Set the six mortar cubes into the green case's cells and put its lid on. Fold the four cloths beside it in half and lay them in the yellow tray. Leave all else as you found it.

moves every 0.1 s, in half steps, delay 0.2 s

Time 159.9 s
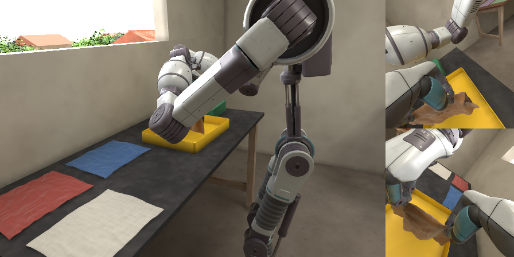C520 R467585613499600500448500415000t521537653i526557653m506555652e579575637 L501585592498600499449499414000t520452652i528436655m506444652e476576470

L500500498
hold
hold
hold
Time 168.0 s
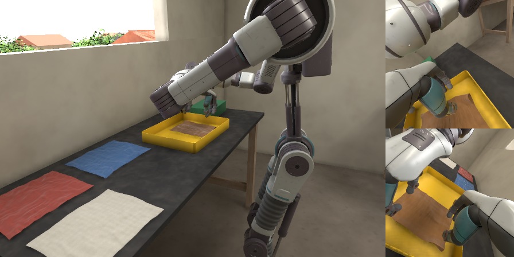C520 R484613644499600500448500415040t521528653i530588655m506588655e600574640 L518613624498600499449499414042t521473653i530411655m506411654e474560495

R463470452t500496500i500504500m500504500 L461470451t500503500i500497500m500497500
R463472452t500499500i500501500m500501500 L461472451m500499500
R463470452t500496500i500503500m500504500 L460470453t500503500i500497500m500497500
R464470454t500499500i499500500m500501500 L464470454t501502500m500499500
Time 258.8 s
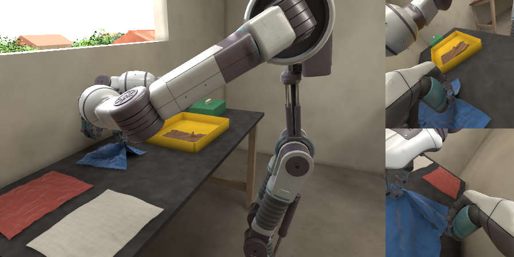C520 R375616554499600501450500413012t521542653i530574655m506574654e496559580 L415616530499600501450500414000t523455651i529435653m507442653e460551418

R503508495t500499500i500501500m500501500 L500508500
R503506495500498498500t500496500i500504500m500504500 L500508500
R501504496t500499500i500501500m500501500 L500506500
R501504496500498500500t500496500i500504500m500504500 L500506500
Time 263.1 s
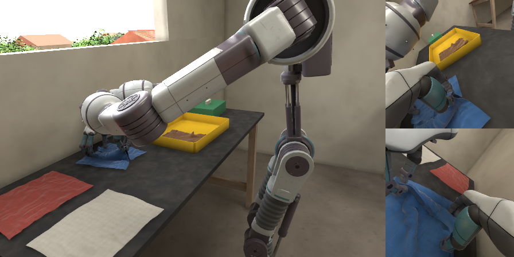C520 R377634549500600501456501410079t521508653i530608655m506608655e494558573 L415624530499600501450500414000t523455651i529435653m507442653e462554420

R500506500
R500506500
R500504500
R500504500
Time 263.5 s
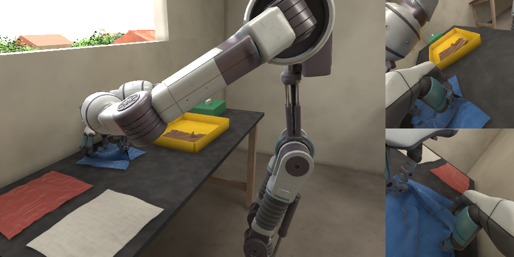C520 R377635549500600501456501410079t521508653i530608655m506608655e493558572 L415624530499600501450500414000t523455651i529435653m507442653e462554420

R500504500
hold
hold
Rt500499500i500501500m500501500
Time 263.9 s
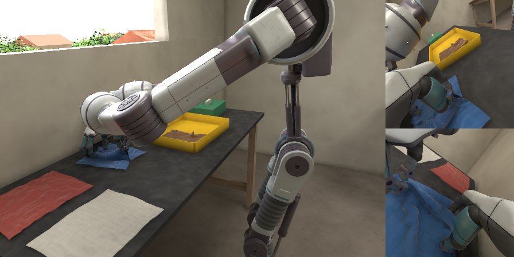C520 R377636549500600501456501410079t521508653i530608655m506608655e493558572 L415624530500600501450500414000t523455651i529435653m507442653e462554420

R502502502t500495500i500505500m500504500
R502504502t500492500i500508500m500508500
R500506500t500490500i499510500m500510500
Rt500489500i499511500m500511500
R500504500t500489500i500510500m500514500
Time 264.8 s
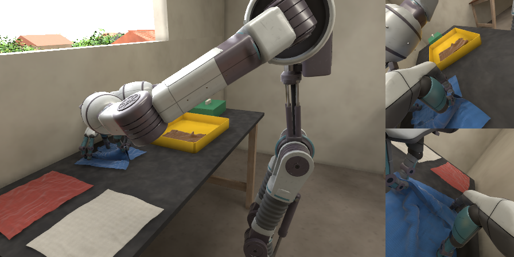C520 R377637549499600501456500410117t521489653i530627654m506626654e493558572 L415624530499600501450500414000t523455651i529435653m507442653e462554420

R498504498m500507499
Rm500503499
Rm500501499
Rm500499500
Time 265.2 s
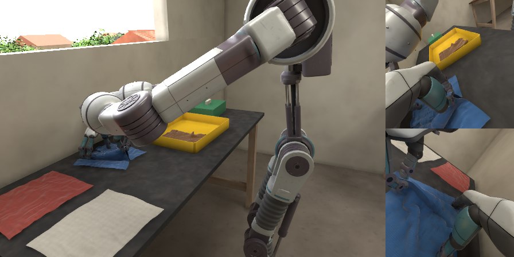C520 R377637549499600501456500410119t521486651i530630653m506637654e493558571 L415624530500600501450500414000t523455651i529435653m507442653e462554420

R500504500m500497500
Rm500496501
Rt501501500m500495501
R500504500m500494502
Rm501493502
Rt501502500m501493502
Rm501492502
R502506502t500503501m500491502
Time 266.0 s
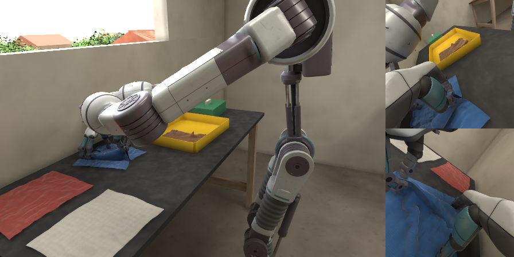C520 R376637549499600500456500410119t522486651i530629653m506635654e493557571 L415624530500600501450500414000t523455651i529435653m507442653e462554420

Rt500503501m500491502
Rt500504501m500490501
Rt500505501m500490501
hold
Rt500502500
R502506502m500492502
hold
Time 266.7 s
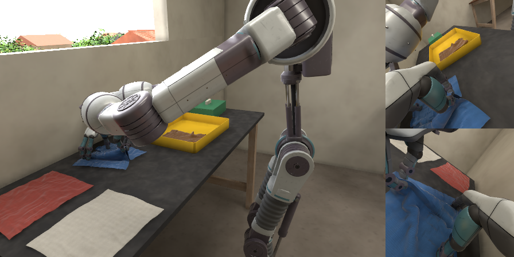C520 R377637549499600500456500410119t522490652i530629653m506631654e493557571 L415624530500600501450500414000t523455651i529435653m507442653e462554420

hold
R501506504t500502501
Rt500501500
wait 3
Rt499496500
Rt499495500
Rt499495500
hold
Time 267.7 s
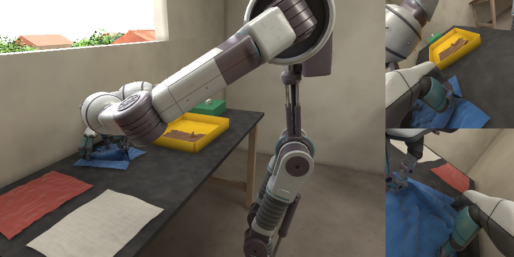C520 R376637548499600500456499410119t522491652i530629653m506630655e493557571 L415624530499600501450500414000t523455651i529435653m507442653e462554420

hold
Rm501494501
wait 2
L500500500
Rm500495501
hold
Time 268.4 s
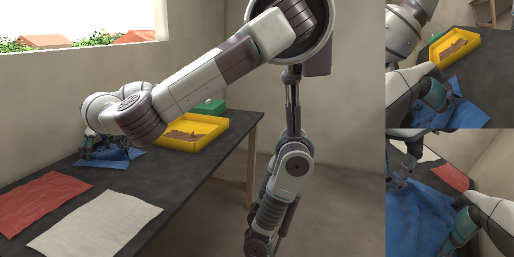C520 R376637548499600500456500410119t521486652i530629653m506630655e493557571 L415624530499600501450500414000t523455651i529435653m507442653e462554420

hold
R502506502m500495500
R500506498
R497506493
R496504491t501500500m500496501
R496504489
R496506489m499500501
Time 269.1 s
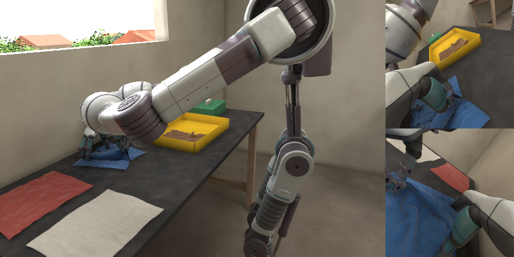C520 R376637548499600500456500410119t521486652i530629653m506627654e492557570 L415624530499600501450500414000t523455651i529435653m507442653e462554419

R496506489m499503500
R494506487m499506500
R494506487t499500500m499508500
R494506487m499510499
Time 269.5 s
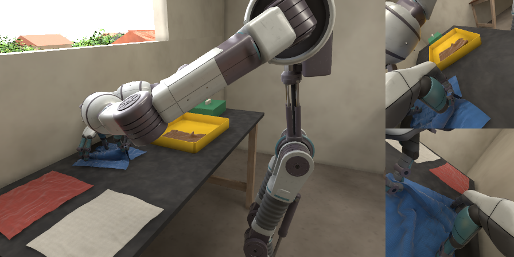C520 R375637546499600500456500410119t522486652i530629653m506622655e491555569 L415623530499600501450500414000t523455651i529435653m507442653e462554420

R496506487m500510499
Rm500510499
hold
Rm500506500
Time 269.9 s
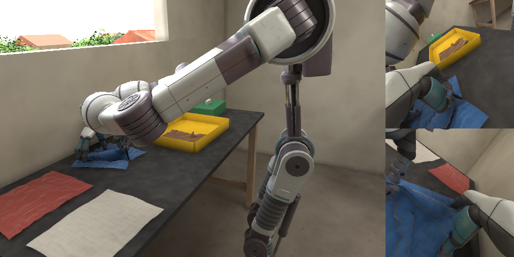C520 R374637543499600500456500410119t521486652i530629653m505629654e489553566 L415624530499600501450500414000t523455651i529435653m507442653e462554419

hold
Rt500501500i500498501m500502500
R500496498t500502501i500495502m500498500
R500484498t500507502i500490502m500494500
R500468500t500512503i500488502m500492500e504502519
R502458502t500514503i500489501m500492500e506500530
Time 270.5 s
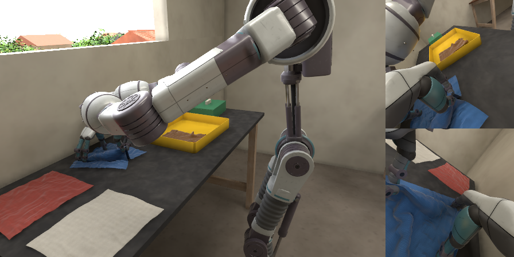C520 R374637543499600501456500410119t521487652i530628654m506633654e490553566 L415624530499600501450500414000t523455651i529435653m507442653e462554419

R504466503t500502500i500503499m500499500e505500525
R505490503498498498500m500498500e502502513
R501500504t500498498i500503499m500496500
R499498506t500501500m500498500
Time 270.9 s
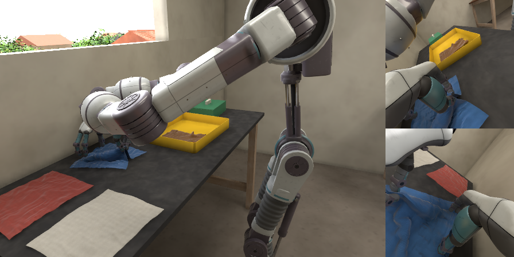C520 R374629544499600502456501410101t521499655i530616656m506624654e491554571 L415623530499600501450500414000t523455651i529435653m507442653e462554420

R499494504t500509501i500493501m500496500
R503498505500500498500t500501500i500499500
R505502505t500502499i500497499m500495500
R503498505t500500499i500499499m500495500
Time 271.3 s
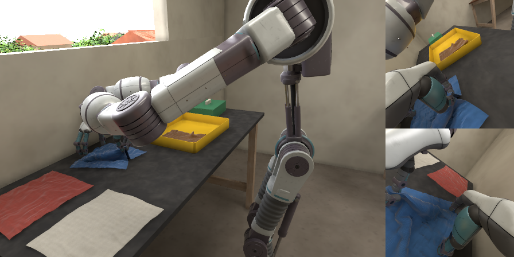C520 R374628545500600501457501410101t522498654i530618655m506622654e491554573 L415623530499600501450500414000t523455651i529435653m507442653e462554419

R501500504t500503500i500497500m500495500
R501500504t500505500i500495500m500495500
R501498504i500495500m500495500
R503498507t500504500i500496500m500495500
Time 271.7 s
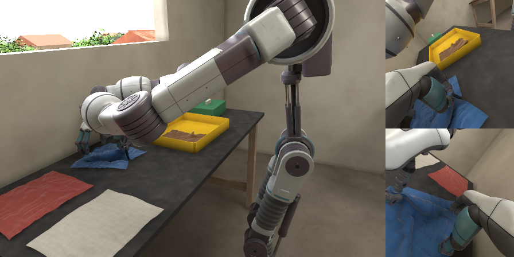C520 R375628546501600501457502410094t522501653i530615655m506616654e492554573 L415624530499600501450500414000t523455651i529435653m507442653e462554419

Rt500504500i500495500m500495500
R501500504500500498500t500504500i500495500m500495500
Rt500504500i500495500m500495500
R500498502t500504500
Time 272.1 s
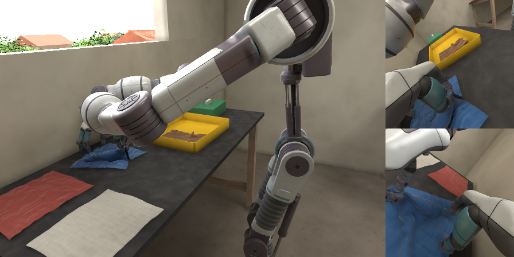C520 R375628547501600501457502410083t522506653i530609655m506609654e492555574 L415623530499600501450500414000t523455651i529435653m507442653e462554419

Rt500504500i500497500
Rt500511500i500492500m500496500
Rt500501500i501500500m500499500 L500500500
Ri500502500
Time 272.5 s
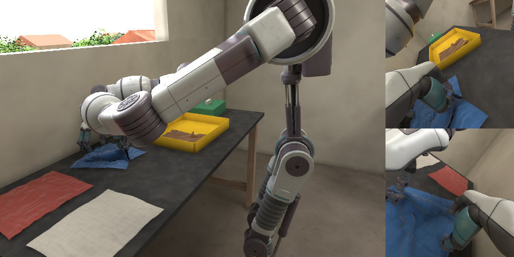C520 R375627547502600501457502410073t522511653i529604655m506605654e492554574 L415624530500600501450500414000t523455651i529435653m507442653e462554419

Rt499498500i500502500m500499500
R498506500
R496510497500502502500t500499500i501500500m500499500
R493516496500504502500t500499500i500501500m500501500
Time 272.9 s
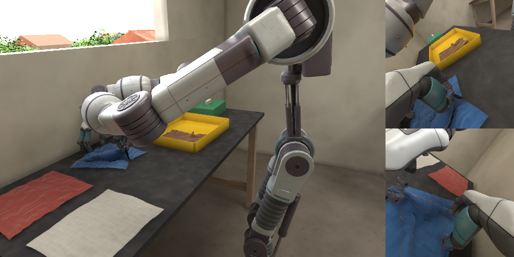C520 R375627547502600501457502410070t522513653i530603655m506603654e492554574 L415624530499600501450500414000t523455651i529435653m507442653e462554419

R491524494500504502500m500501500
R489526494
R493526496500502500500e483474482
R496520497500502500500e488480489
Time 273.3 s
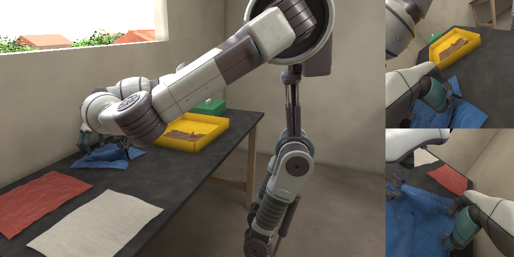C520 R374631547501600501455501411070t521513654i530603655m506603654e490553572 L415624530500600501450500414000t523455651i529435653m507442653e462554419

R498512502e493488495
R500508500e497494495
Re500498500
hold
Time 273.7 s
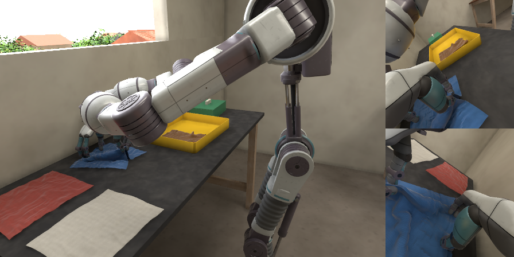C520 R373635546501600501454501411070t521513654i530603655m506603654e487549568 L415624530499600501450500414000t523455651i529435653m507442653e462554419

hold
hold
hold
R500502502
R500504502
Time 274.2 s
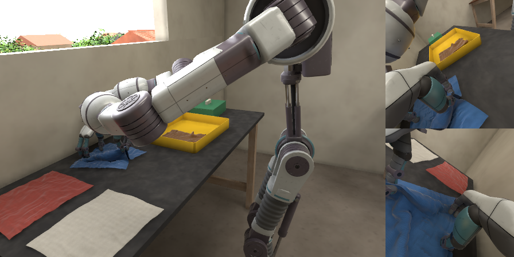C520 R373635546500600501454501411070t521513654i530603655m506603654e487548568 L415624530500600501450500414000t523455651i529435653m507442653e462554419

R500504500
R500506498
R500506500
R500506500
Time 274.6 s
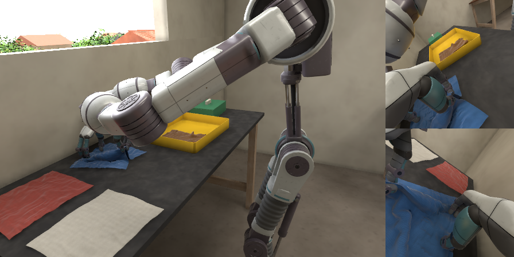C520 R373636546500600501454501411070t521513654i530603655m506603654e487547568 L415624530499600501450500414000t523455651i529435653m507442653e462554419

hold
hold
hold
R500506500
hold
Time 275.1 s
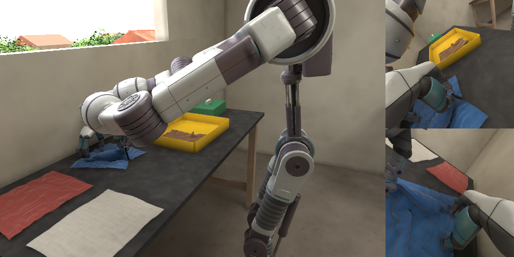C520 R373636546500600501454501411070t521513653i530603655m506603654e486546566 L415624530500600501450500414000t523455651i529435653m507442653e462554419

Rm499501501
hold
Rt500501499
hold
hold
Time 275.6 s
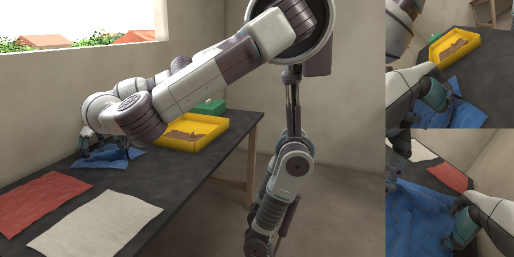C520 R373636546500600501454501411070t521512653i530603655m506602654e486546566 L415624530500600501450500414000t523455651i529435653m507442653e462554419

Rm499502501
Rt500500501
R502506500500502500500
Rm499503501
hold
R500506502m500503501
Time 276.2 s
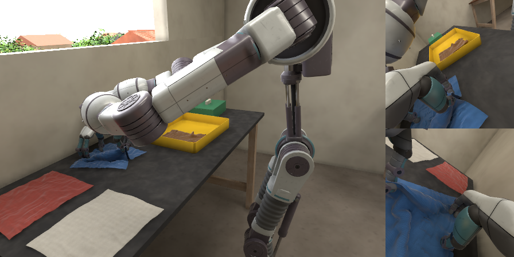C520 R373636546500600500454500411069t521514653i530603655m505602654e487547567 L415624530499600501450501414000t523455651i529435653m507442653e462554419

Rt501499500
hold
hold
Rt500501500i500498500m500499500
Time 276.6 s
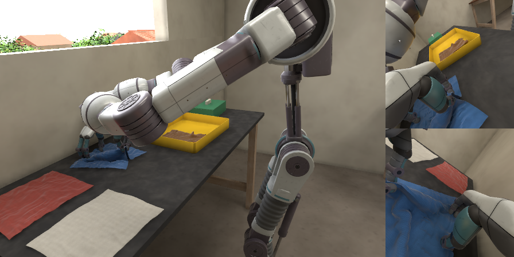C520 R373636546500600500454500411069t521514653i530603655m506602655e487548568 L415624530499600501450500414000t523455651i529435653m507442653e462554419

Rt500504500i500495500m500495500
hold
Ri500495500m500495500
Rt500504500i500495500m500499500
Rt500504500i500495500
Ri500495500
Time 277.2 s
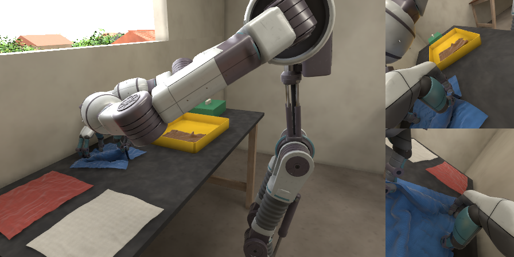C520 R373636546500600500454500411064t521515653i530597655m506601655e487548568 L415624530499600501450500414000t523455651i529435653m507442653e462554419

Rt500505500i500495500
Ri500495500m500499500
Rt500505500i500495500
Rt500505500i500495500
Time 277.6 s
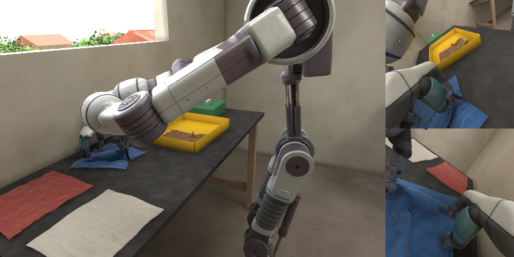C520 R373636546500600500454500411061t521516654i530592655m506602655e487548568 L415624530499600501450500414000t523455651i529435653m507442653e462554419

Ri500495500
Rt500505500i500495500m500499500
Rt500506500i500495500
Ri500495500
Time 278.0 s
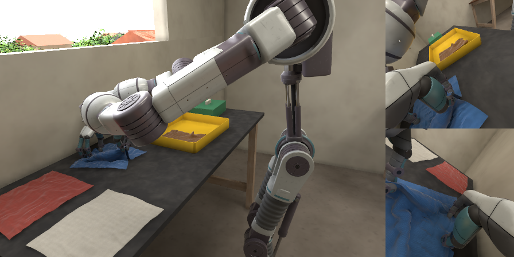C520 R373636546500600501454500411056t521517654i530585655m506602655e487548568 L415623530499600501450500414000t523455651i529435653m507442653e462554419

Rt500501500i500495500m500499500
Ri500494500
Ri500494500
Ri500494500
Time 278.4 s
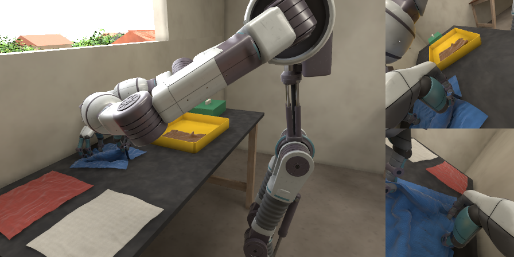C520 R373636546500600501454500411052t521518654i530579655m506602655e487548568 L415623530499600501450500414000t523455651i529435653m507442653e462554419

Ri500493500
R502506502t500502499i500497499
Rt501512498i500491497m500496499
Rt502521497i500486495m500493499
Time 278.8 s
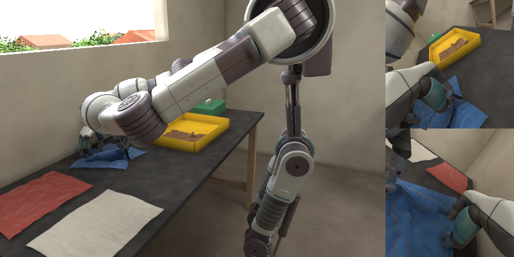C520 R373636546500600500454500411050t521518654i530575656m506601655e487548568 L415624530499600501450500414000t523455651i529435653m507442653e462554419

R502506502t502525496i500483494m500490499
Rt502520496i500487495m500491499
Rt501514497i499490497m500492499
R502506502t500510497i499491498m500493499
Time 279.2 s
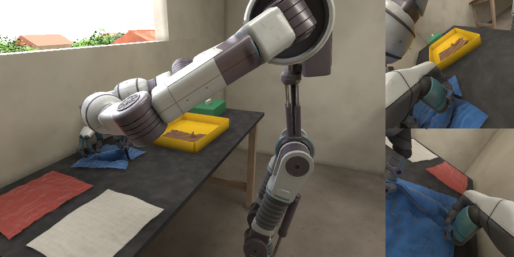C520 R373637546500600500454500411018t523539651i530561651m506593654e487548568 L415623530499600501450500414000t523455651i529435653m507442653e462554419

Rt500511497i499490497m500494499
R500506500t501513497i500489497m500494500
Rt501514496i500488496m500495500
Rt502516496i500487496m500496500
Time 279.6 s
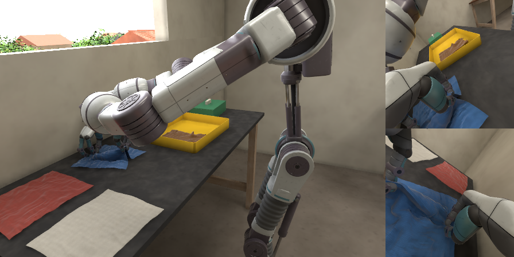C520 R373637546500600500454500411011t522540651i529559652m506585652e487548567 L415623530499600501450500414000t523455651i529435653m507442653e462554419

Rt502516495i499487495m500496499
Rt502516495m500496499
Rt503514496m500496500
hold
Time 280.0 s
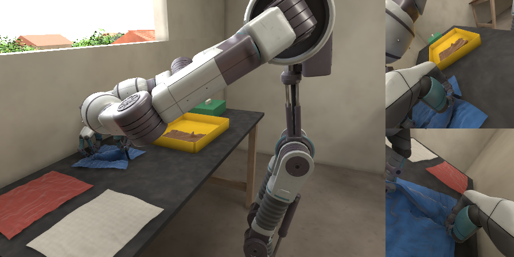C520 R373637546500600501454500411003t521546650i530558653m506580652e486547567 L415624530500600501450501414000t523455651i529435653m507442653e462554419

Rt505515496m500498500
Rm500498500
hold
Rt505516495m500498500
R502498500
R502492500
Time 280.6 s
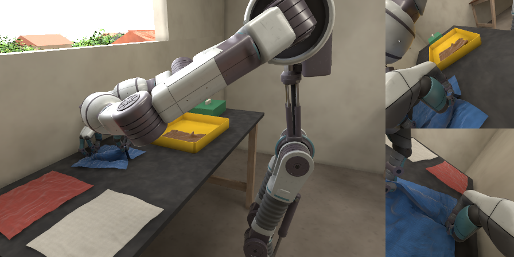C520 R373637546500600501454500411000t518546651i526558653m506575652e486547567 L415623530499600501450500414000t523455651i529435653m507442653e462554419

R498490498t505512497i502490496
R497492493t505505500i503501500m500499501
R499496485t504495502i503514501m500502502
R501502484t503489502i501522502m500506502e492484490
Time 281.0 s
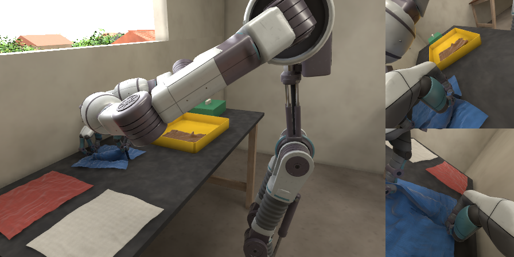C520 R373636546500600501454501411000t518547651i526558653m506574652e488549569 L415624530499600501450500414000t523455651i529435653m507442653e462554419

R500502488t502486502i501519501m500509501e491484492
R498498498500500500500t500489501i501515500m500508501e495490497
Re498502498
Rt500497500e498506502
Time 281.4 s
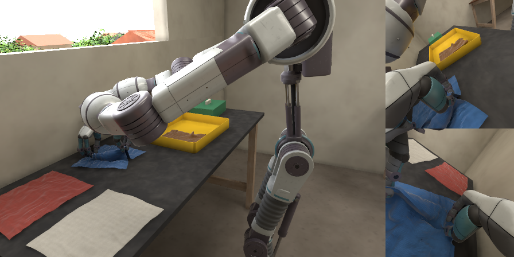C520 R372634544500600501454501411020t521538653i529577655m506579654e487546568 L415623530499600501450500414000t523455651i529435653m507442653e462554420

R498498500i500502500
R500502500
R502508500
hold
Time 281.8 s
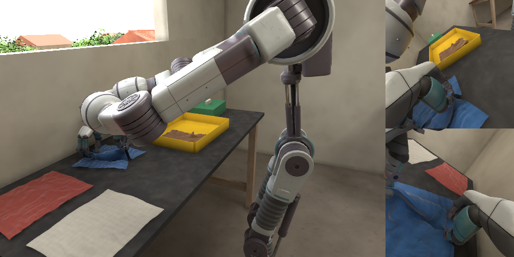C520 R372635543500600501454500411032t521532653i530584655m506584655e487547568 L415623530499600501450500414000t523455651i529435653m507442653e462554420

hold
hold
hold
hold
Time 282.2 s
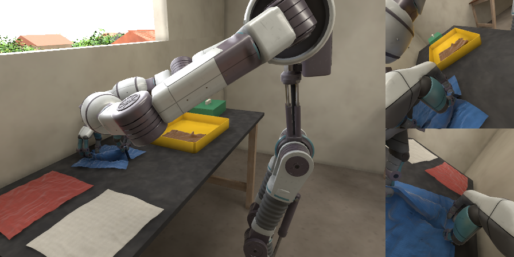C520 R372636544500600501454500411032t521532653i530584655m506584655e486546566 L415624530499600501450500414000t523455651i529435653m507442653e462554420

hold
R500502498
R500504498
R500506500
hold
R500506500
hold
